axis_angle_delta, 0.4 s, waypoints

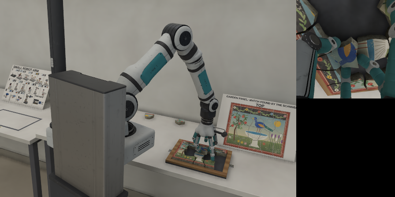R 542 -165 48, 3 0 -100, -58 82 -2, 40, tips 0 -27 147, 89 -29 145, 16 22 146, -17 25 147, -89 -29 145. Base. Camera -648 -639 746, 77 55 -33, 59 -80 5

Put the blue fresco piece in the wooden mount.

position: 0.0 0.0 0.0; gripper: 4.1; thumb: 0.0 -0.1 0.0; index: 0.0 0.0 0.0; middle: 0.0 0.1 0.0; ring: 0.0 0.1 0.0; little: 0.0 0.0 0.0
base: 0.0 0.0 0.0
